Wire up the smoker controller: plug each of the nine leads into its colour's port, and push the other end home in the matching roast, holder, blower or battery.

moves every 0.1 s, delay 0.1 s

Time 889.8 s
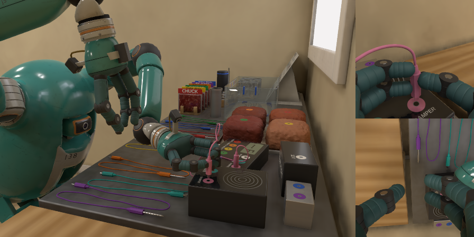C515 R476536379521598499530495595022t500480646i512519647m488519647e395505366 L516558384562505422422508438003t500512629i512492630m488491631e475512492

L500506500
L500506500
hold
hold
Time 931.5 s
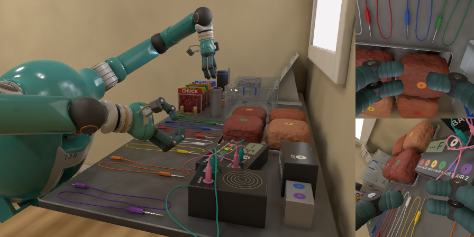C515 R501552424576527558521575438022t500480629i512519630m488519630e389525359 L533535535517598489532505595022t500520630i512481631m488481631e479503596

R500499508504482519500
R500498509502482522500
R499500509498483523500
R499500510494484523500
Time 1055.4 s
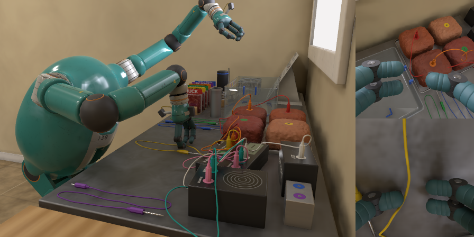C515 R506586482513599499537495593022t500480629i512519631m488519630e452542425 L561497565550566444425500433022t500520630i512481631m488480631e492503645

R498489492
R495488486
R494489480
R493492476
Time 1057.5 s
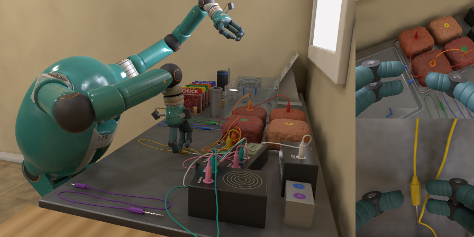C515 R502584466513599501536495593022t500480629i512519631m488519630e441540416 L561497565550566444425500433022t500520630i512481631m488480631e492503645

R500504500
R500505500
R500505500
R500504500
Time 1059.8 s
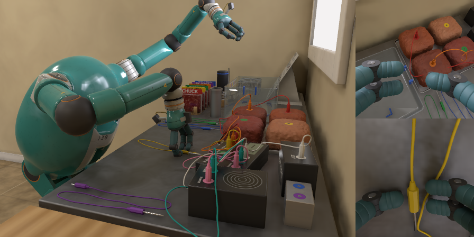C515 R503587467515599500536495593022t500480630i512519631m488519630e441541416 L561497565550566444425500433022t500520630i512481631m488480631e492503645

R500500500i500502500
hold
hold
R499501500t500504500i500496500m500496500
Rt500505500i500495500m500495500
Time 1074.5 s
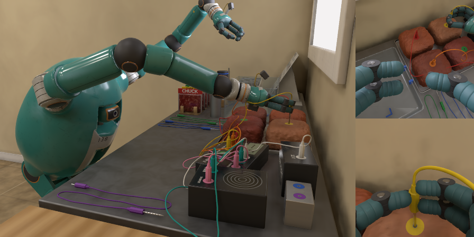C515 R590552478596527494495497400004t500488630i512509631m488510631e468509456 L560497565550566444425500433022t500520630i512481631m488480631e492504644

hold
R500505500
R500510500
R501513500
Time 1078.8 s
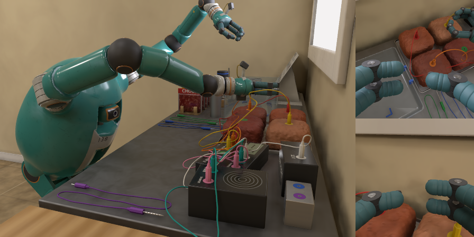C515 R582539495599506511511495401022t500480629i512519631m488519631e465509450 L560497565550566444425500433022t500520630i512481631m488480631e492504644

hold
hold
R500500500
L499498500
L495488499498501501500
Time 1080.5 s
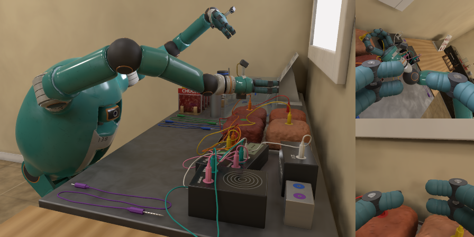C515 R582539496599505512512495401022t500480629i512519631m488519631e465509450 L547486554513525404437427473022t500520630i512481631m488480631e490512652

L494517495484494523500
L494516496485493523500
L495515496486492523500
L495515496487491523500
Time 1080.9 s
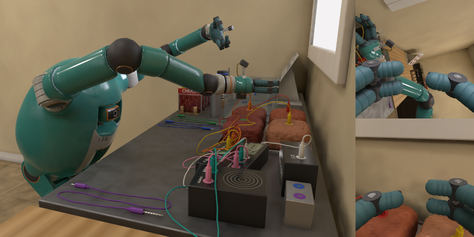C515 R582539496599505512512495401022t500480629i512519631m488519631e465509450 L545493552517502401472404493022t500520630i512481631m488480631e483516658

L494515497488491524500
L494514497489490524500
L495513497490488524500
L496513497491488524500
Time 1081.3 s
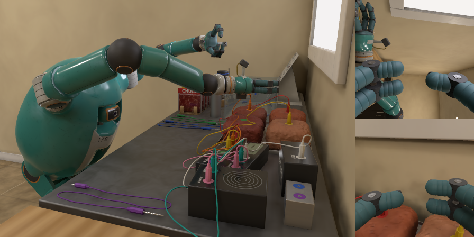C515 R582539496599505512512495401022t500480629i512519631m488519631e465509450 L543500550532492406508401511022t500520630i512481631m488480631e476516663

L495514498491487523500
L495513498492486523500
L496513498493487524500
L496514497494486525500
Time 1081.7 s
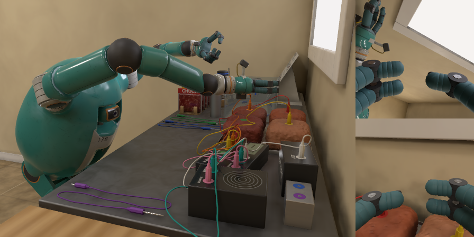C515 R582539496599505512512495401022t500480629i512519631m488519631e465509450 L541505550553495415538412529022t500520630i512481631m488480631e473515664

L496513497495486524500
L496513498497486524500
L496513498498486524500
L497513498498485525500e521496485
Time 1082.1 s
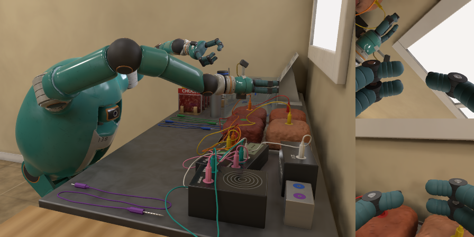C515 R582539496599505512512495401022t500480629i512519631m488519631e465509450 L540512549568511428560434546022t500520630i512481631m488480631e477515662

L497513499499485525500e523494481
L497512499500485524500
L498515499501486525500
L499514498501486525500
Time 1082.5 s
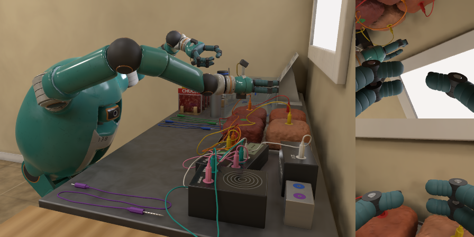C515 R582539496599505511512495401022t500480629i512519631m488519631e465509450 L538518548573537443568460561022t500520630i512481631m488480631e487513654

L498514498502487525500
L498514499504488525500
L498515499505488525500e517492474
L499517498506489526500e516493474
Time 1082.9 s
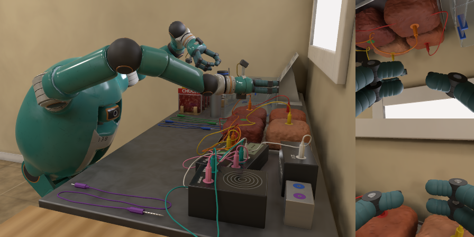C515 R582539496599505511512495401022t500480629i512519631m488519631e465509450 L537525548563566458566485574022t500520630i512481631m488480631e497511644

L499518499507490526500e516496473
L498521499509491525500e515498474
L498523499510492525500e513497474
L498526499510493525500e513501474
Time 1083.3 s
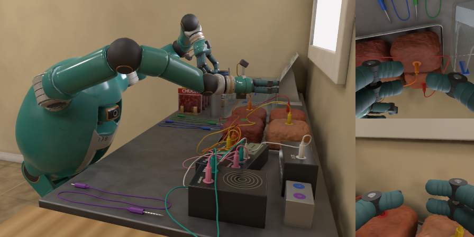C515 R582539496599505511512495401022t500480629i512519631m488519631e465509450 L535534548537589474556500583022t500520630i512481631m488480631e503509632

L498531499510495523500e513506476
L499543499508497516500e511513485
L500554500505498509500e508518496
L500558501e506524504
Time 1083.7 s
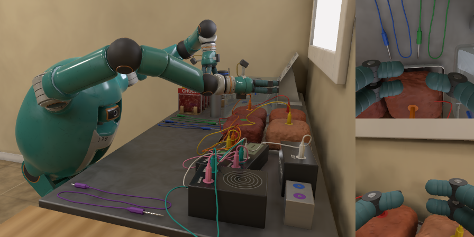C515 R582539495599505511512495401022t500480629i512519631m488519631e465509450 L534549547507599490548506587022t500520630i512481631m488480631e509512623

L500555501e505526506
L499546500500501500500
L500533500
R500500500 L500518500
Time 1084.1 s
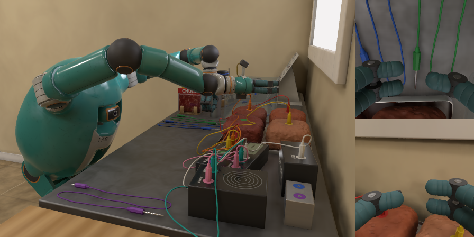C515 R582539496599505512512495401022t500480629i512519631m488519631e465509450 L534573548503600492548505588022t500520630i512481631m488480631e511522624

L500506500
hold
hold
hold
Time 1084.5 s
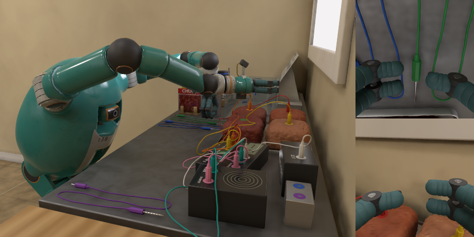C515 R582539496599505512512495401022t500480629i512519631m488519631e465509450 L534578548503600492548505588022t500520630i512481631m488480631e512524625

L500502500
L501504500500499500500
L501505499
L501506499
L500506500500500499500
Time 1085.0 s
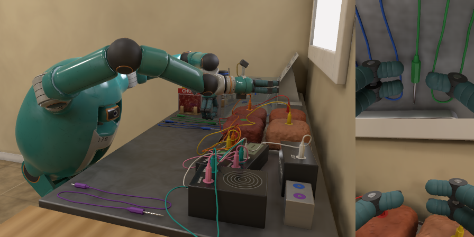C515 R582539496599505512512495401022t500480629i512519631m488519631e465509450 L534579547503600492547505588022t500520630i512481631m488480631e512525625

L500505500
L501505500500499500500
L501505500
L500505500
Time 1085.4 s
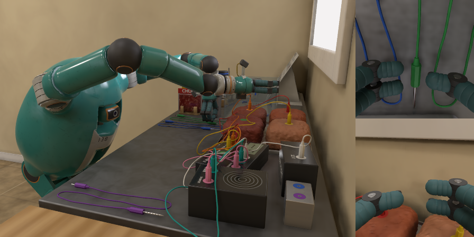C515 R582539496599505512512495401022t500480629i512519631m488519631e465509450 L534582547504600492547505588022t500520630i512481631m488480631e512526625

L500505500
L500505500
L500504500
L499504500
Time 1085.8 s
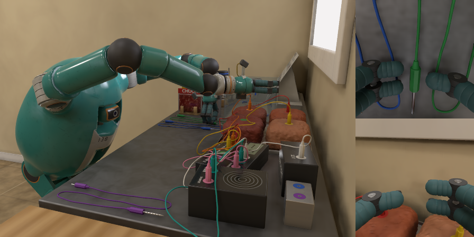C515 R582539496599505512512495401022t500480629i512519631m488519631e465509450 L534584547504600492546505588022t500520630i512481631m488480631e512527625

L500504500
L500505500
L500500500
hold
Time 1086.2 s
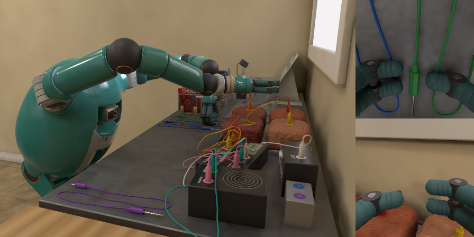C515 R582539496599505512512495401022t500480629i512519631m488519631e465509450 L534585548504600492546505588022t500520629i512481631m488480631e512527625

hold
hold
hold
hold
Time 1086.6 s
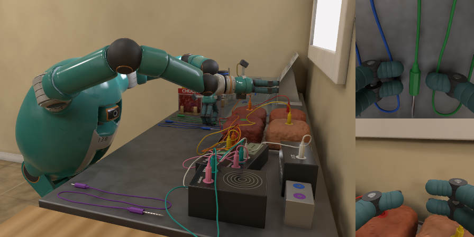C515 R582539496599505512512495401022t500480629i512519631m488519631e465509450 L534585547504600492546505588022t500520629i512481631m488480631e512527625

Lt500496501i500505500m500505500
L499501499500501500500t500496500
Lt500496500i500505500m500505500
Lt500497500i500505500m500505500
Lt500497500i500505500m500505500
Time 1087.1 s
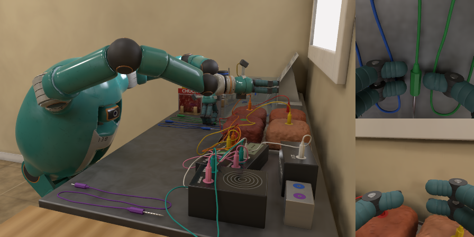C515 R582539496599505512512495401022t500480629i512519631m488519631e465509450 L534585547504600492547505588015t500517629i512485631m488485631e512527625

Li500505500m500505500
Lt500497500i500505500m500505500
Lt500501501i500505500m500503500
Lt500497498i500503498m500504498
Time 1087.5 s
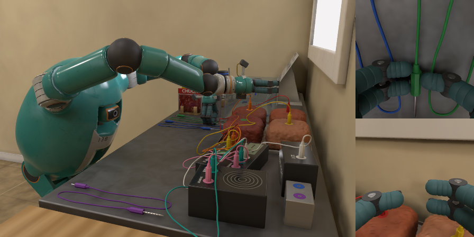C515 R582539496599505512512495401022t500480629i512519631m488519631e465509450 L534585547504600492547505588008t500514629i512490631m488489631e512527625

Lt500488493i500510494m500510494
Lt500481487i500515490m500516489
Lt500480486i500516489m500517489
hold
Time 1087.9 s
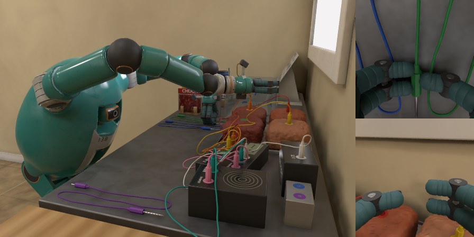C515 R582539496599505512512495401022t500480629i512519631m488519631e465509450 L534585547504600492547505588005t500513629i512492630m488491630e512527625

R498499498 L500497500i500517489
R489497489 L500484500t500481486
R479494477 L501469500m500518489
R468494466 L500454500
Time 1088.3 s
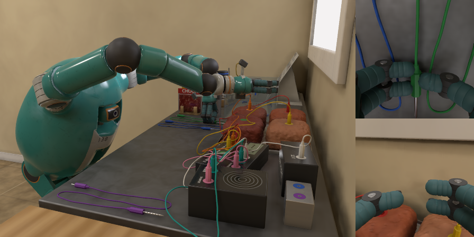C515 R580538494599505512512495401022t500480630i512519631m488519631e464508447 L534582547504600492547505588004t500512629i512492631m488491630e512526625

R460496458 L500444500
R456497453 L501437500e496473492
R454498451 L500437499500501499500
R453499450 L500447495501508493500
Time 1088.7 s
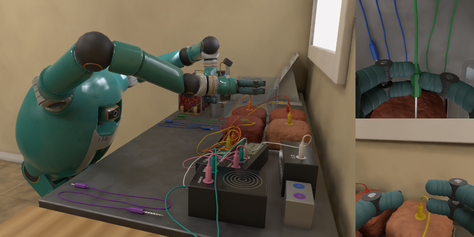C515 R563536476599505511512495401022t500480629i512519631m488519631e448505430 L534559547504600492547505588003t500512629i512492631m488492630e511517623

R453500450 L501461491502515487500
R453499450 L504474486503519484500
R453499451 L505484483504521482500
R456500454 L505491482505521482500
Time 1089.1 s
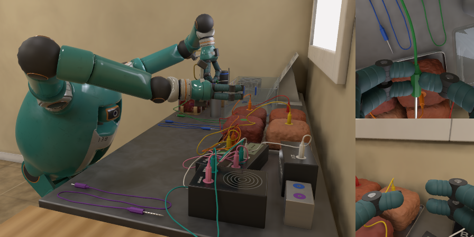C515 R542536454599505511512496401022t500480629i512519631m488519631e422509413 L535540544519598492563494577003t500512629i512492631m488492630e510510617

R460499457 L505494482506521482500e500494491
R468499465 L505496483507521482500e499493493
R475500474499500499500 L504498483507521482500
R487501486 L504499484508521483500
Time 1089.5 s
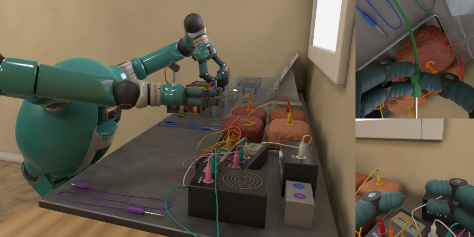C515 R525535435599505511512496401022t500480629i512519631m488519631e397515408 L538536536543590491579468551003t500512629i512492631m488492631e510507613

R497500495500500500500 L505500485509521483500
L505500486509521483500
L504500486510520483500
L504500486511520482500
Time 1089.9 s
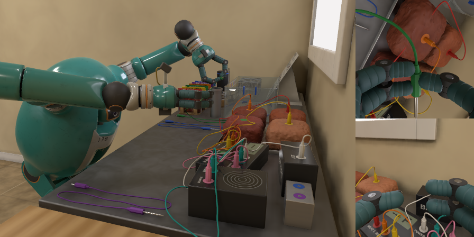C515 R522535431599504511512495401022t500480629i512519631m488519631e392517407 L540536530559579486580444523003t500512629i512492631m488492631e511507611

L504500486512520482500
L504501487512519483500
L504501487512518483500
L504501487513518482500e500500500
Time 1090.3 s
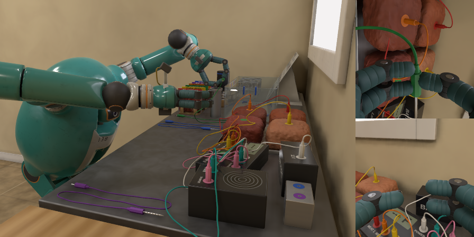C515 R522535431599504511512495401022t500480629i512519631m488519631e392517407 L542535523574564479564424489003t500512629i512492631m488492631e511507610

L504501487513518482500e499499500
L504501487514517482500e500500501
L505502487514517482500
L505502487514517482500
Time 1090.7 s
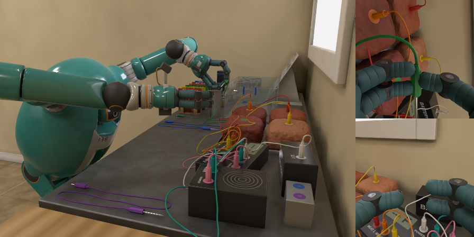C515 R522535431599505511512495401022t500480629i512519631m488519631e392517407 L545536516583546468529416455003t500512629i512492631m488492631e511508609

L505502487514516482500
L505502486515515481500
L506502486515515481500
L506502486515515481500
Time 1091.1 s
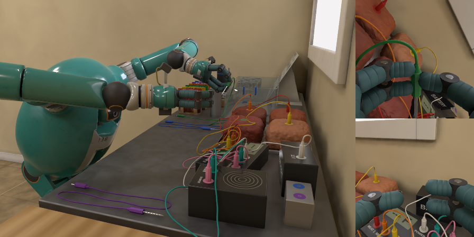C515 R522535431599504511512495401022t500480629i512519631m488519631e392517407 L547536511584533457497424436003t500512629i512492631m488492631e512509609

L507503486515514481500
L507504485515514480500
L507504484515514480500
L508504483515513480500e501500495
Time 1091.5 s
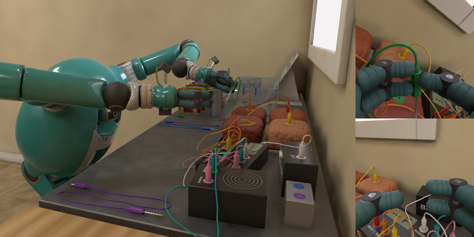C515 R522535431599504511512495401022t500480629i512519631m488519631e392517407 L550537503580519444458451424003t500512629i512492631m488492631e512511609

L509506482515512480500e501499492
L509508482514512481500
L510511483512511483500
L510512486510508486500
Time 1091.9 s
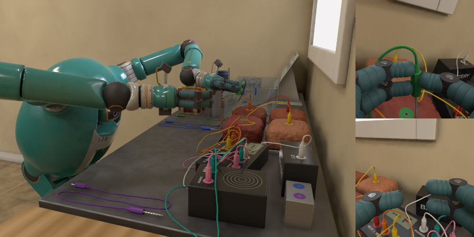C515 R522536431599505511512495401022t500480629i512519631m488519631e392517407 L554539495573510432434485427003t500512629i512492631m488492631e513511607

L508512489507506489500
L505508494504503494500
hold
hold
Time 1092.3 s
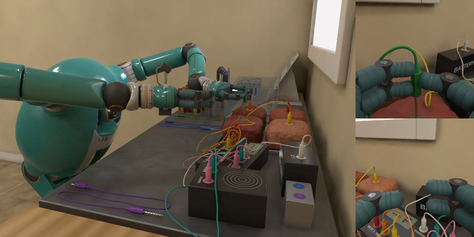C515 R522535431599505511512495401022t500480629i512519631m488519631e392517407 L557544490568506427426505433003t500512629i512492631m488492631e514514604

hold
hold
L500502499
L500504499
L500506499
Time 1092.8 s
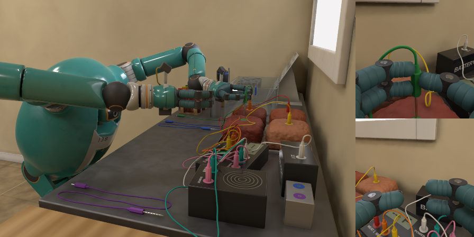C515 R522535431599504511512495401022t500480629i512519631m488519631e392517407 L557544490568506427426505433003t500512629i512492631m488492631e514514603

L500506500
L500506500
L500506500
L500507500
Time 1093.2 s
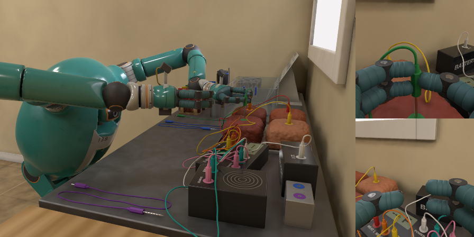C515 R522535431599504511512495401022t500480629i512519631m488519631e392517407 L557546490568506427426505432003t500512629i512492631m488492631e515516603

L500506500
L500504500
hold
hold
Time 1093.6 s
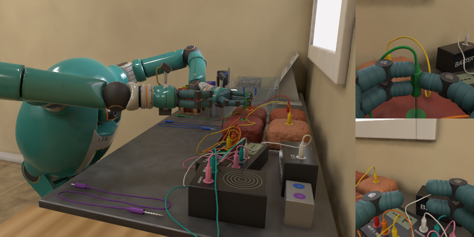C515 R522535431599504511512495401022t500480629i512519631m488519631e392517407 L557549490568506427426505433003t500512629i512492631m488492630e515518602

hold
L500505500
L500509500
L500511500
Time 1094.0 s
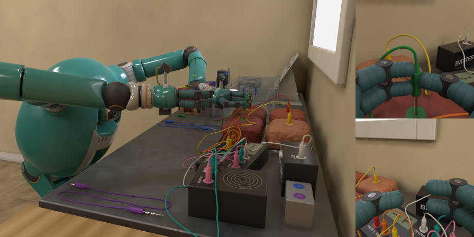C515 R522535431599504511512495401022t500480629i512519631m488519631e392517407 L557550490568506427426505433003t500512629i512492631m488492631e516518602

L500511500
L500514500
R500501500 L501516500
L501516500
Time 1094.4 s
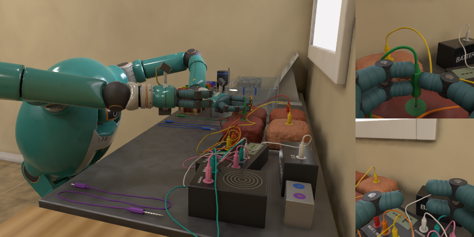C515 R521535431599504511512495401022t500480629i512519631m488519631e392517407 L557554490568506427426505432003t500512629i512492631m488492630e516521602

L500519501501500502500
L500522501502500503500
L500520501
L500519501502500502500
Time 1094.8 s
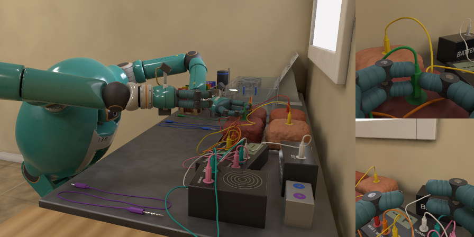C515 R521536431599504511512495401022t500480629i512519631m488519631e392517407 L557558490568506427426505432003t500512629i512492631m488492631e517523601

L500519502
L500520502
L500519501t500480486
L500515501502501502500
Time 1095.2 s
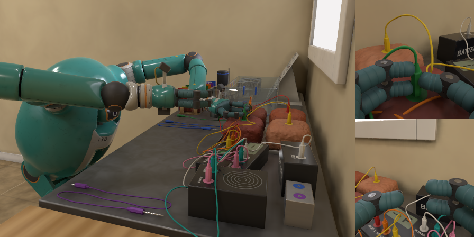C515 R521535431599504511512495401022t500480629i512519631m488519631e392517407 L557559490568506427427505432003t500512629i512492631m488492631e517525601

L500510501
L501505500500500501500
L501500500499500500500
L501499500
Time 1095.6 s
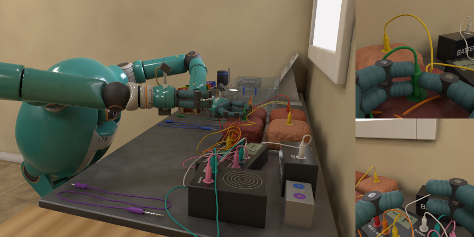C515 R521536431599504511512495401022t500480629i512519631m488519631e392517407 L557559490568507427426505433003t500512629i512492631m488491631e517524601

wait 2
Lt500482487i500515490m500516490
Lt500492494i500505495m500506495
Lt500503499i500493499m500494499
Lt500508501i500489500m500490500
Lt500509501i500488500m500489500
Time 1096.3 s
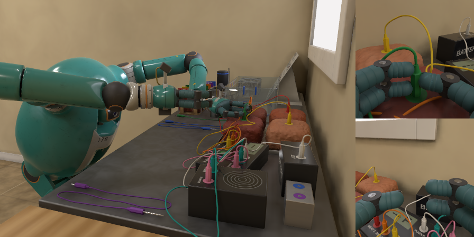C515 R521535431599504511512495401022t500480629i512519631m488519631e392517407 L557559490567506426426505433007t500513628i512490630m488489630e517524602

Lt500508502
Lt500503500i500496500m500497500
hold
R499499507501499501500 L497499503t500499500
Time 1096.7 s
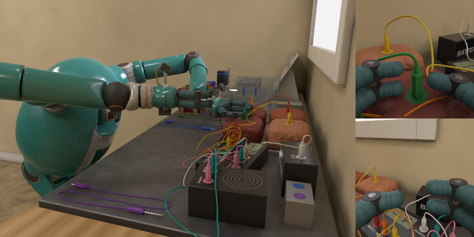C515 R521535431599504511512495401022t500480629i512519631m488519631e392517407 L557559490567506426426505433024t500522630i512481630m488481630e517524602

R498497520502496502500 L492497509i500500501
R497496526504492503500 L487491514
R497497525507488506500 L484483517t500499500
R498499521508486508500 L483478518
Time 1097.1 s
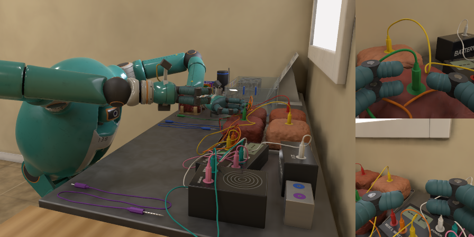C515 R520534440598508520520501402022t500480630i512519631m488519631e392517407 L553556494567506426426505433023t500521630i512480631m488481630e516522605

R498500515507488507500 L488482514
R499501509505492506500 L495488508
R500501506504493506500e504508497 L498491505499501500500
R500500506503494506500e504509497 L497491505
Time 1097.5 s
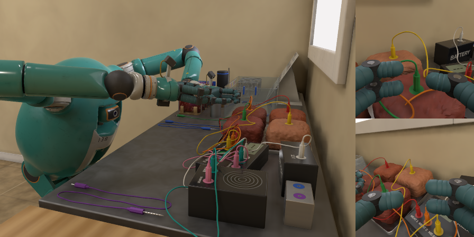C515 R520535446592515536534513407022t500480629i512519631m488519631e393517407 L549549500567506426426505433022t500520630i512480631m488481630e514517612

R499500507504494506500 L498492506
R499499507504494505500 L498492506500501500500
R500498510505491508500 L498486510498504500500
R500499514507488516500 L500472520495510501500
